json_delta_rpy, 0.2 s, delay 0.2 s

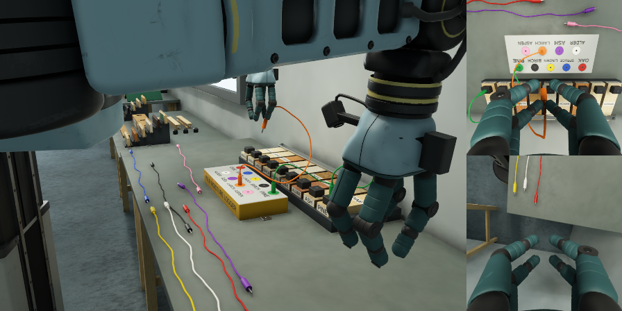R 441 -365 228, -4 8 -100, 91 42 0, 14, tips 19 -15 131, 19 15 131, -19 15 131, -19 -15 131. L 438 343 237, -2 -2 -100, -23 97 -2, 14, tips 19 15 131, 19 -15 131, -19 -9 130, -19 9 130. Base. Camera 265 -710 419, 9 96 -27, 100 -10 -2

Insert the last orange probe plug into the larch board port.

{"right": {"grip": 0.13}, "left": {"position": {"x": 6.9, "y": 52.9, "z": -17.5}, "rotation": {"roll": 0.4, "pitch": -5.6, "yaw": -5.4}}}
